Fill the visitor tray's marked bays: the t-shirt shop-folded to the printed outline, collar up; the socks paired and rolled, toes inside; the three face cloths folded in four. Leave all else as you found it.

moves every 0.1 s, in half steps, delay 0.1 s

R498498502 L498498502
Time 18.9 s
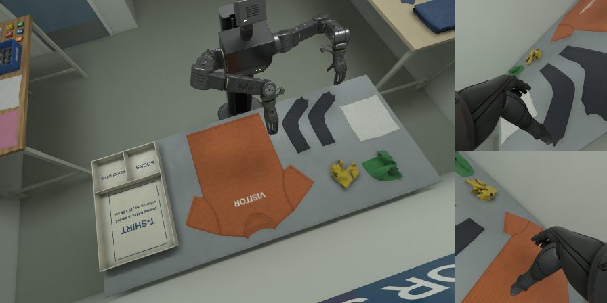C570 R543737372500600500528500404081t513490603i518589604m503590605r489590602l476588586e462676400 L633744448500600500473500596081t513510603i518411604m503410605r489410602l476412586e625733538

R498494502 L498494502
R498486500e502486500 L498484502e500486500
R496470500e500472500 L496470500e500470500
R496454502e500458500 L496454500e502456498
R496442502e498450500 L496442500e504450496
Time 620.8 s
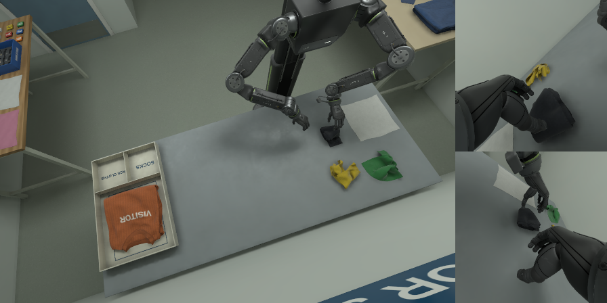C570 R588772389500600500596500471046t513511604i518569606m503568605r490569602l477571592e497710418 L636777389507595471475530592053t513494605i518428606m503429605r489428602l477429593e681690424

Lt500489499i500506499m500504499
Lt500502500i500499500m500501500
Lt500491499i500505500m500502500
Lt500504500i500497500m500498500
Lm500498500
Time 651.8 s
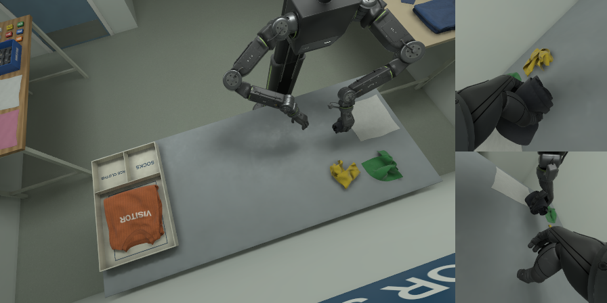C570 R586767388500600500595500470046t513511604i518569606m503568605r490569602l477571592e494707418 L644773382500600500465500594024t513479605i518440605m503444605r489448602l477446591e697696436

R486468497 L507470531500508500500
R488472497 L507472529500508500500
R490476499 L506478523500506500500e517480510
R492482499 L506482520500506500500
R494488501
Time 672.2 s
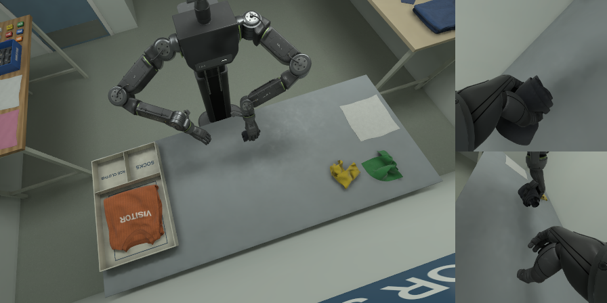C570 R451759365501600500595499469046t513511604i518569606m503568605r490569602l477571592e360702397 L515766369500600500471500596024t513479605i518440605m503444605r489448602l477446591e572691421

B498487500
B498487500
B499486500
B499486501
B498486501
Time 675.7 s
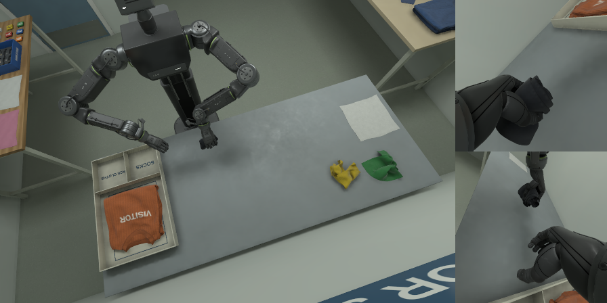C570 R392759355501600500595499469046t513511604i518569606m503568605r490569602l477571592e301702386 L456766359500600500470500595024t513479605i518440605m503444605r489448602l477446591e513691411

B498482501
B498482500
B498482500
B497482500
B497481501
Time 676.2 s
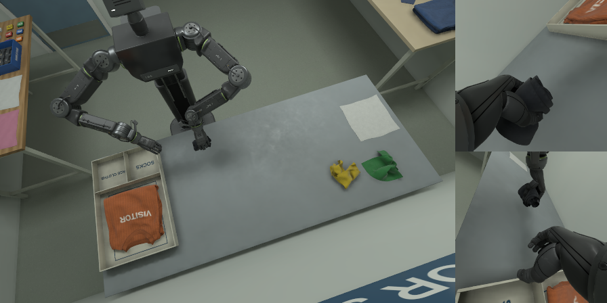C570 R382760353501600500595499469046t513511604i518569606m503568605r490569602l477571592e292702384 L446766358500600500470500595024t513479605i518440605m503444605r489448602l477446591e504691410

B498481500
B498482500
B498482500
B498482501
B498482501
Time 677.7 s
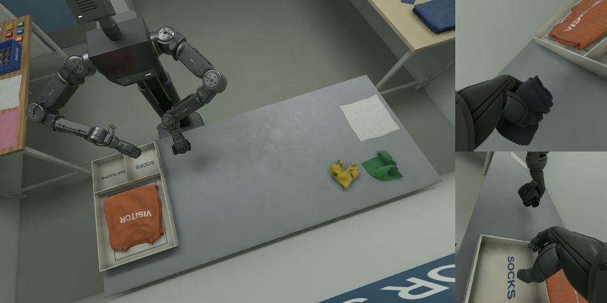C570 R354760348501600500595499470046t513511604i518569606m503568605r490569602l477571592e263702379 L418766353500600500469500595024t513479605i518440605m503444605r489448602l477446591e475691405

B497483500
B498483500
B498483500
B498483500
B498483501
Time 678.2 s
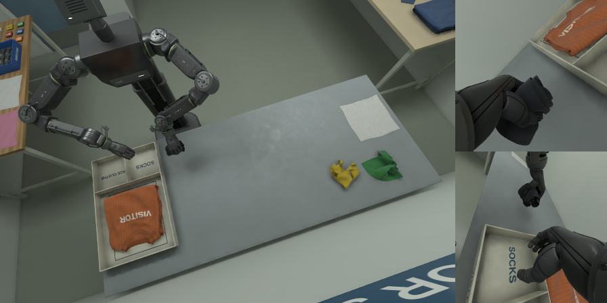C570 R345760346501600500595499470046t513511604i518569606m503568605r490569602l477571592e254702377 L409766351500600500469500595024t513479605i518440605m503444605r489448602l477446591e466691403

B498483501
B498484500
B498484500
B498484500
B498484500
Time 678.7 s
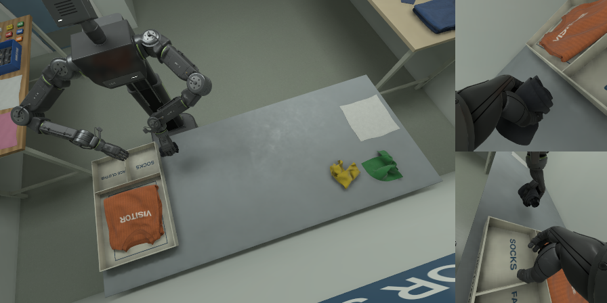C570 R337759345501600500595499470046t513511604i518569606m503568605r490569602l477571592e246702375 L401766350500600500469500595024t513479605i518440605m503444605r489448602l477446591e457691402

B498485500
B498485501
B498485501
B498485500
B498485500
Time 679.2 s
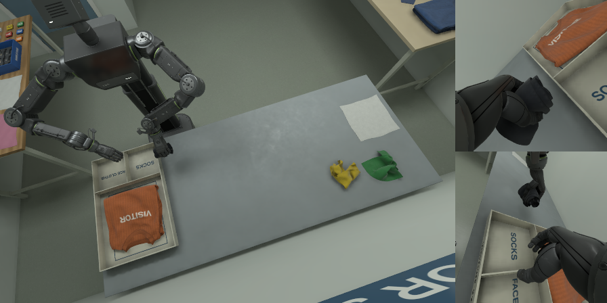C570 R329760343501600500595499470046t513511604i518569606m503568605r490569602l477571592e238702373 L393766348500600500469500595024t513479605i518440605m503444605r489448602l477446591e449691401

B498485500
B498486500
B498486500
B499486500
B499487500
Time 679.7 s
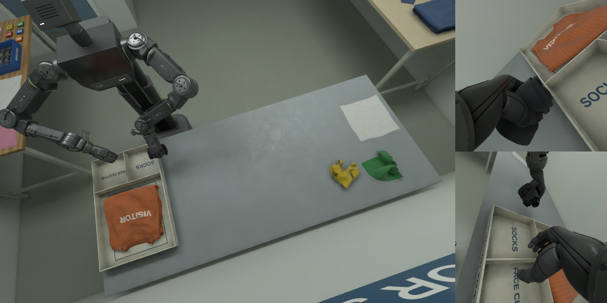C570 R321760342501600500595499470046t513511604i518569606m503568605r490569602l477571592e230702372 L385766347500600500469500595024t513479605i518440605m503444605r489448602l477446591e441691399

B498487500
B498487501
B498487501
B499488500
B499488500
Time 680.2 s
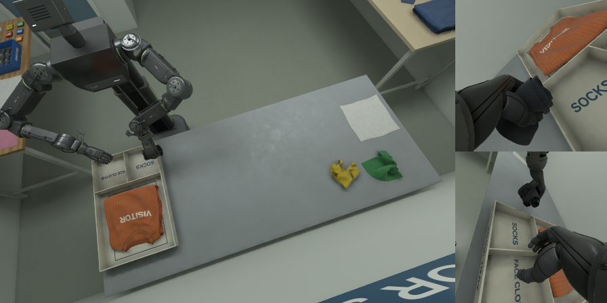C570 R314759341501600500596499470046t513511604i518569606m503568605r490569602l477571592e223702371 L378766346500600500469500595024t513479605i518440605m503444605r489448602l477446591e435691398

B498488500
B498488500
B499489500
B499489501
B498490501
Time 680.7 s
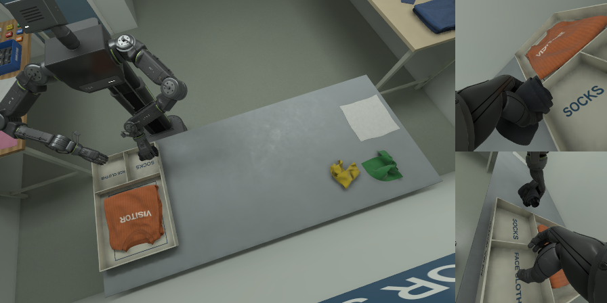C570 R308759339501600500596499470046t513511604i518569606m503568605r490569602l477571592e217702369 L372766344500600500469500595024t513479605i518440605m503444605r489448602l477446591e428691397

B498490500
B499490500
B499490500
B499491500
B499491500
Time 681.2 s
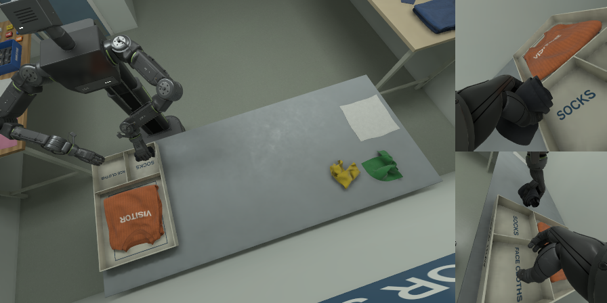C570 R303760338501600500596499470046t513511604i518569606m503568605r490569602l477571592e212702368 L367766343500600500469500595024t513479605i518440605m503444605r489448602l477446591e423691396

B499491500
B499491500
B499492500
B499493500
B499493500
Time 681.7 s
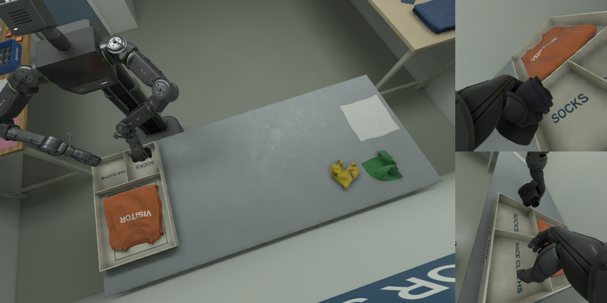C570 R298760337501600500596499470046t513511604i518569606m503568605r490569602l477571592e207702367 L362766343500600500469500595024t513479605i518440605m503444605r489448602l477446591e418691395

B499493500
B499493501
B499494500
B499494500
B499494500
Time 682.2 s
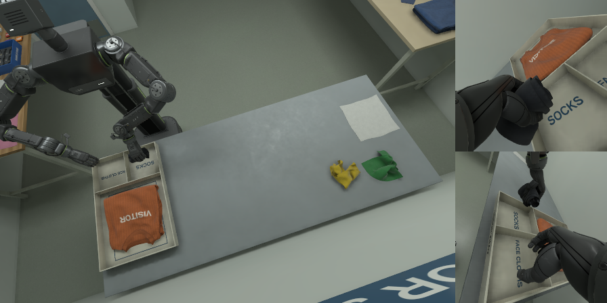C570 R295760337501600500596499471046t513511604i518569606m503568605r490569602l477571592e203702367 L359766342500600500469500595024t513479605i518440605m503444605r489448602l477446591e415691395

B500495500
B500495500
B500495500
B499496500
B499497500
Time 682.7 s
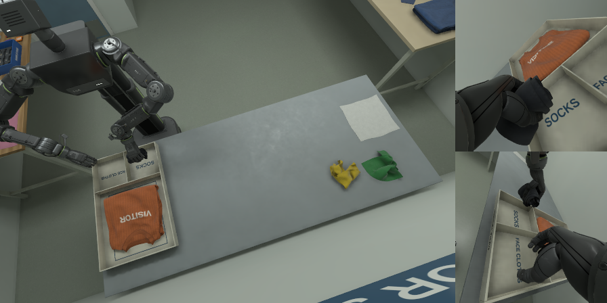C570 R292760336500600500596500471046t513511604i518569606m503568605r490569602l477571592e201702366 L356766341500600500469500595024t513479605i518440605m503444605r489448602l477446591e412691394

B499497500
B500497500
B500497500
hold
B500498500
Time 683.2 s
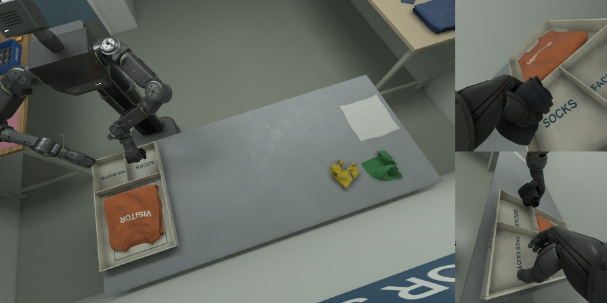C570 R291759336500600500596499471046t513511604i518569606m503568605r490569602l477571592e199702366 L355766341500600500469500595024t513479605i518440605m503444605r489448602l477446591e411691394

hold
B500499500
hold
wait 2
L498506500500502500500
L496516500502502500500
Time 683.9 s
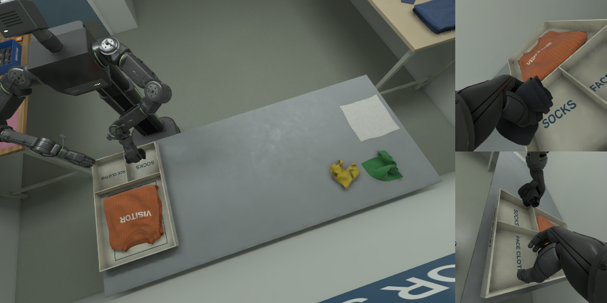C570 R290760336501600500596499471046t513511604i518569606m503568605r490569602l477571592e198702366 L354766341500600500469500595024t513479605i518440605m503444605r489448602l477446591e410691393

L496528498502504502500
L494536497504506502500
L493542495504508502500
L494548497504508502500
L496550496504508502500e485524493
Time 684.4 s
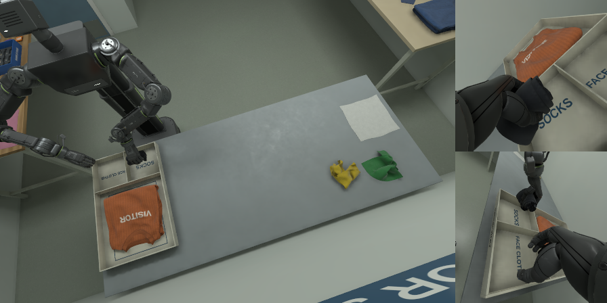C570 R290760336501600500596499471046t513511604i518569606m503568605r490569602l477571592e198702366 L353772340500600503472497596024t513479605i518440605m503444605r489448602l477446591e408694393

L498552498504506502500e485522493
L498550498506506501500e483520492
L500552500506504501500e483522494
L500548500506502501500
L502544500504502502500
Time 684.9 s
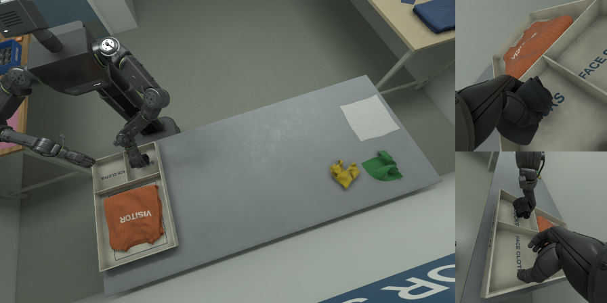C570 R290759336501600500596499471046t513511604i518569606m503568605r490569602l477571592e198702366 L352783339499600506476493597024t513479605i518440605m503444605r489448602l477447591e405699391

L502536502504502502500
L502528502
hold
L500506502
hold
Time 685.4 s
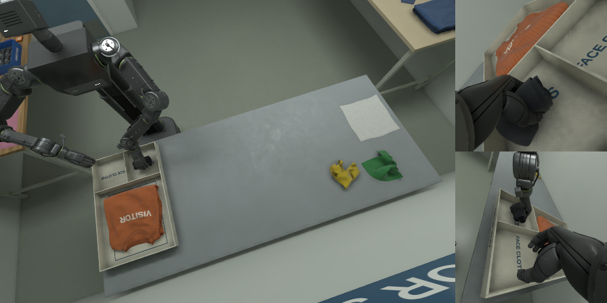C570 R290760336501600500596499471046t513511604i518569606m503568605r490569602l477571592e198702366 L353792339498599510478490597024t513479605i518440605m503444605r489448602l477447591e403704391

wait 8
Lt499506501i500493501m500492501r500492502l499492501
L500498504498500500500t498525499i500475498m500471499r500473501l497473497
Lt498539493i500464493m500457493r500455494l497461490
L500498504496500500500t499537490i500465490r501458490l500468488
Lt500525491l502479487
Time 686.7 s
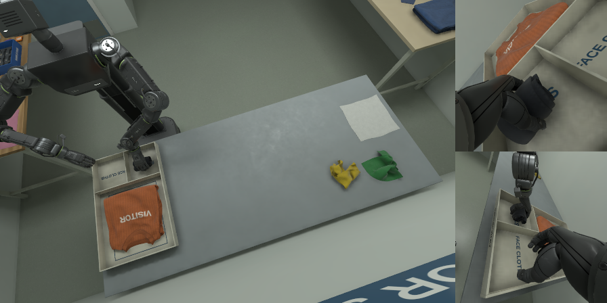C570 R290760336501600500596499471046t513511604i518569606m503568605r490569602l477571592e198702366 L352792339498600509478491597068t512500605i518419604m503419605r489423603l474422590e403704391

Lt500511494m500490495
L500500502498500498500t501504497r500497498
Ll500495496
L500498502498500498500
L500498502496500500500
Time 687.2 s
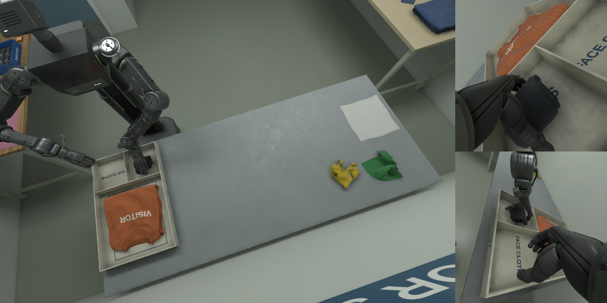C570 R290760336501600500596499471046t513511604i518569606m503568605r490569602l477571592e198702366 L352792339498600507478492597081t512524595i518397596m503397597r490397594l476403579e403704391

hold
hold
L500498502498500500500
L500498502498500498500
L500498504496500498500
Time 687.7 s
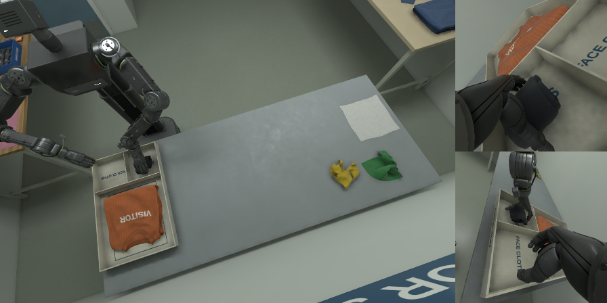C570 R290760336501600500596499471046t513511604i518569606m503568605r490569602l477571592e198702366 L352792339498600506478494597081t512524595i518397596m503396596r490397594l476400576e403705392

hold
hold
L502498502498500500500
hold
L500500502496500500500
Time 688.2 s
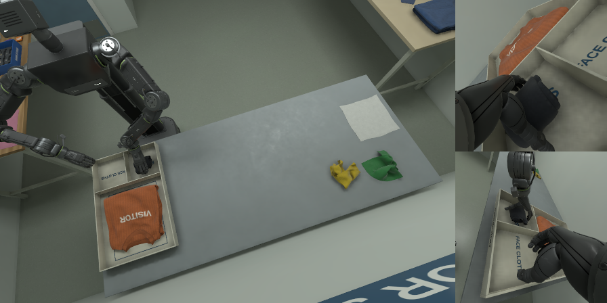C570 R290760336501600500596499471046t513511604i518569606m503568605r490569602l477571592e198702366 L352791339499600504478496597081t513524595i518397596m503396596r490397594l476400576e403705392

hold
hold
L500498504498500498500
hold
L500498504496500498500
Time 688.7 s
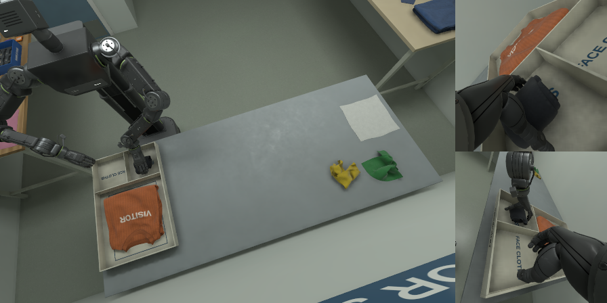C570 R290760336501600500596499471046t513511604i518569606m503568605r490569602l477571592e198702366 L352792339499600502478498597081t513524595i518397596m503396596r490397594l476400576e403706393

hold
hold
hold
hold
R500496502500502500500 L502488500
R500494500500506500500 L502474498e506482495
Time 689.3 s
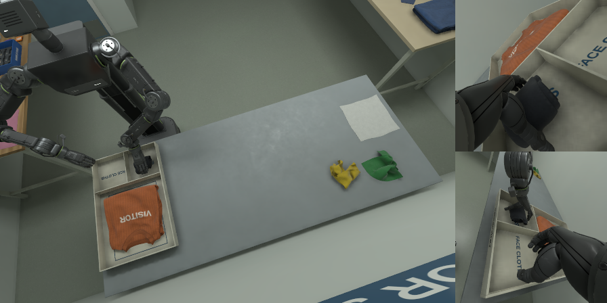C570 R290760336501600500596499471046t513511604i518569606m503568605r490569602l477571592e198702366 L352791339500600500478500597081t513524595i518397596m503396596r490397594l476400576e403706393

R502492498500508500500 L502458498e509470493
R502490496500512500500 L502446498
R501486494500514500500 L502436500
R503482494498516500500 L502430502
R503480494498518502500 L507426505e520454504
